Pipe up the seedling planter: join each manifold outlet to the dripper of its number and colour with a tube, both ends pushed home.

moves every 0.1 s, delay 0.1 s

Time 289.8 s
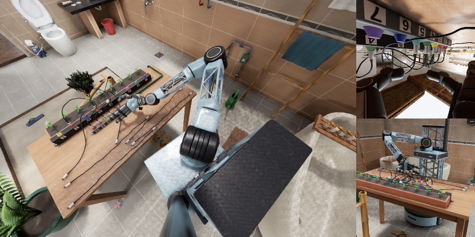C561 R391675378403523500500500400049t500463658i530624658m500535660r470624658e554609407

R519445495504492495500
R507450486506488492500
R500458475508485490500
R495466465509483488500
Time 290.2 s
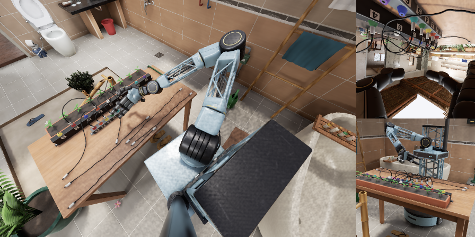C561 R398655373406532490512506401048t500463658i530624657m500534660r470624658e566586398

R493475455511479486500
R492484446513476483500
R491493443514475482500e451449486
R490500443514475482500e443456488
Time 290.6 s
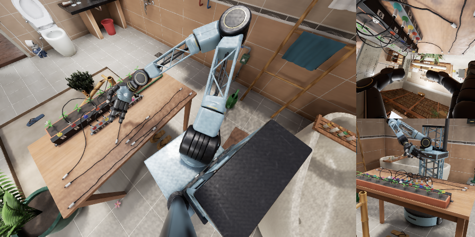C561 R396646354421554471543516411048t500463658i530624657m500534660r470624658e556562391

R491509448513476483500e442475496
R492516454512478484500e442494505
R493525462511479484500e441510513
R494532469511480485500e439522518
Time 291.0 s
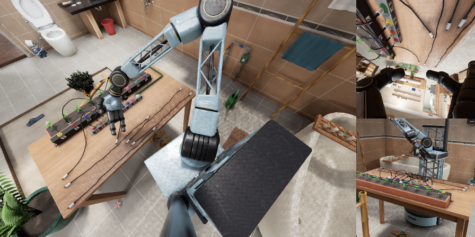C561 R393651333448576462573517434048t500463658i530624657m500534660r470624658e533550389

R494538475511481485500e438532520
R495542481511482486500e438542520
R495545486511482486500e436539513
R496549490511482486500e434527501
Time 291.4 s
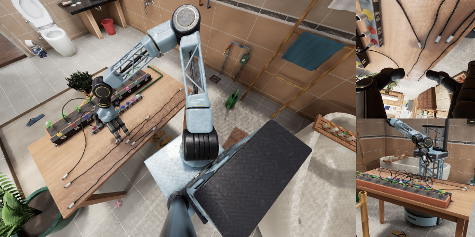C561 R392668323476590464591508459048t500463658i530624657m500534660r470624658e508563397

R497553492511482486500
R497553494510483487500
R498543497507488491500
R499531498505494495500
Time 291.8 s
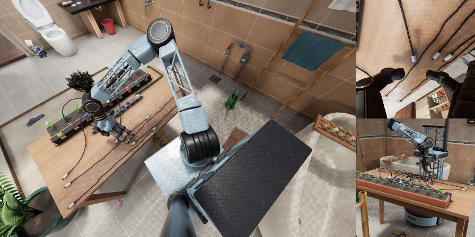C561 R391689320502596474599493484048t500463658i530624657m500534660r470624658e482574396

R501515499
hold
hold
hold
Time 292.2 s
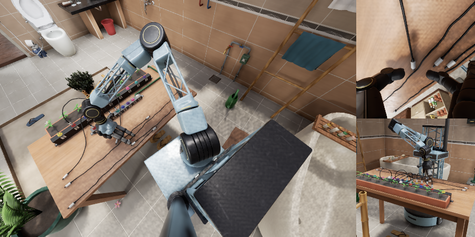C561 R391695320505597477599491487048t500463658i530624657m500534660r470624658e474577394

R498506500500497500500t500502500m500498500
R497513499500495500500t500505500m500494500e493514503
R497517498500494500500t500509500m500491500
R498517498500495500500t500510500m500490500
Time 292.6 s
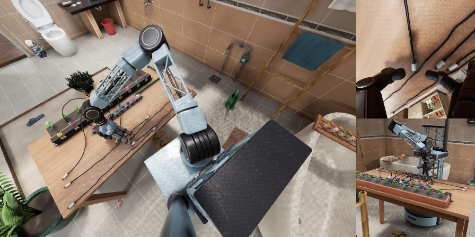C561 R390699320506597477599491491042t500466658i530624657m500531660r470624658e472579394

R499515499t500505500m500495500
R499513500500499500500t500503500m500496500
R497508500t500502500
R494503500
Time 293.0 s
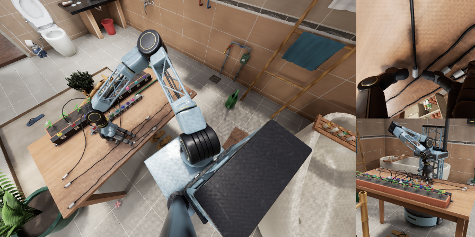C561 R390705320508597477599491495028t500473658i530624657m500524660r470624658e469584394

R493500500t500500499m500497499
R494500500t500504497i500495504m500490496r500498502
R496500500t500499500i500501500m500499500r500501499
Rt500504499i500498502m500496498r500499501
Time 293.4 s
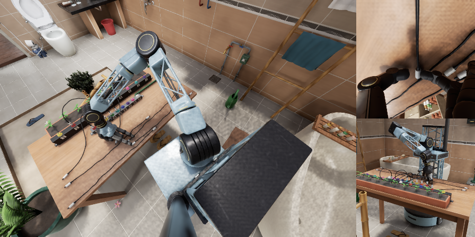C561 R387705320508597477599491495020t500475657i530622659m500518658r470623659e467585394

R501500500t500500501i500503497m500505502r500502498
R504501500m500504502
R503503500
R502505500i500501499
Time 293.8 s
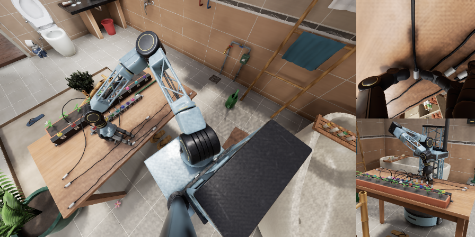C561 R388705320508597477599491495023t500476657i530624657m500521660r470623659e467585394

R500504500r500503497
hold
Rt500499502
hold
Rt500501502m500498500r500502498
Rt500504501m500495500
hold
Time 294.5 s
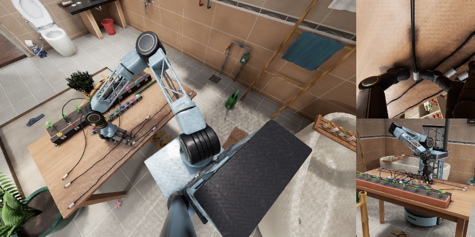C561 R388706320507597477600492495022t500476657i530625657m500521660r470622660e467585394

Rt500504501m500495500r500503497
Rt500503501m500495500
Rm500495500
Rt500503501m500495500
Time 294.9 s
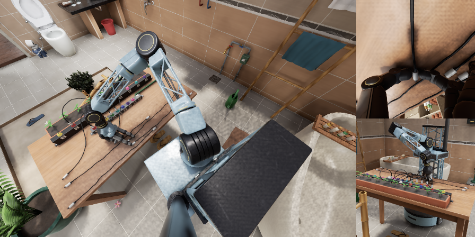C561 R388706320507597477600492495012t500480657i530625657m500515660r470621660e467585394

Rt500503501m500498500
Rt500503498i500499501m500493496r500503497
Rt500511493i500496504m500479486r500500499
Rt500519487i500493506m500468474r500497503
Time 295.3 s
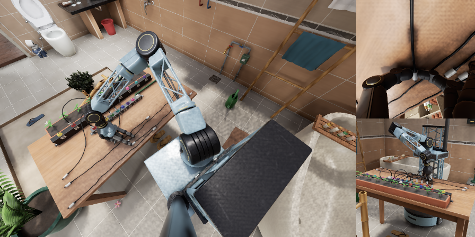C561 R388706320507597477600492495008t500482657i530624657m500513660r470620661e467585394

Rt500521486i500492506m500466472r500494505
Rt500522486i500492506m500465472r500494505
R501498500t500520488i500492506m500467476r500493505
R500495500t500522486i500492506m500465472r500494504
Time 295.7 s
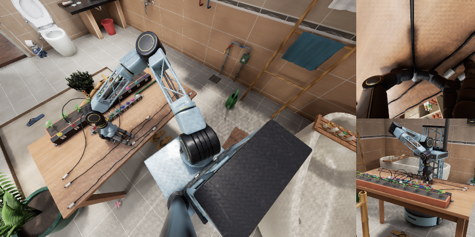C561 R388706320508597477599491495005t500483656i530617663m500512659r470613666e467585394

R500491500t500522486i500492505m500465473r500495503
R500486500501499501500t500519488i500492505m500469477r500493504
R501476501505497502500t500516491i500492505m500473482r500492505e504479494
R501465501510494503500t500513493i500492505m500477486r500492505e502468488
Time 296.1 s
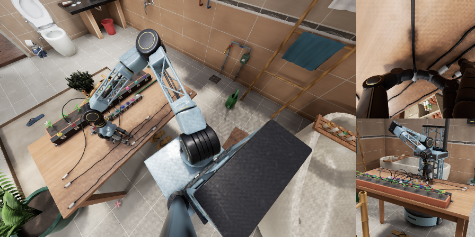C561 R388702320507597479600492496005t500484657i530608669m500511660r470606671e468583393

R501456503515492504500t500511494i500492505m500480488r500493504e502458482
R502451506519491504500t500513493i500491504m500479486r500498501e503449475
R502452508522492505500t500515491i500493504m500475483r500501499e500443465
R503459509525492504500t500518490i500495502m500472480r500502499e495442457
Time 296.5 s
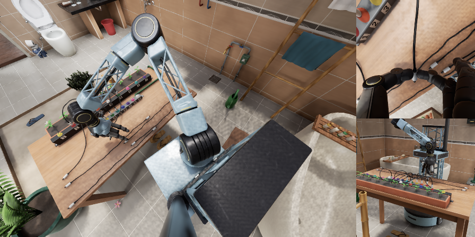C561 R389684322502600502600498506005t500483657i530598675m500511660r470599675e469566386

R503464513527493504500t500521487m500467475r500501499e493445453
R504465521529495506500t500523485m500465471r500499500e497449453
R506465531529497507500t500523484m500463469r500499500e503454456
R508468542528500508500r500498501e507462463
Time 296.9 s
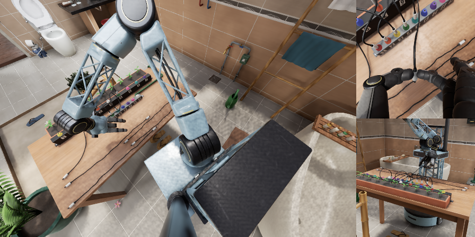C561 R390668330493592539599502515005t500484657i530594676m500512660r470599675e468544369

R508475552526503509500r500497501e509472473
R508484559523504509500e507484485
R509492562519505509500e505495495
R509498564517505508500r500498501e503501504
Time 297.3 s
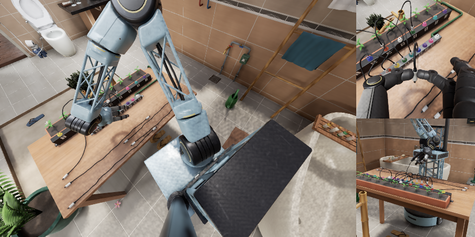C561 R393658353484572568599509514005t500484657i530594676m500512660r470596676e472532358

R510501564516505508500e502506510
R510502564515504508500e502510514
R510503564514503507500e504512517
R510503565514502507500e505514519
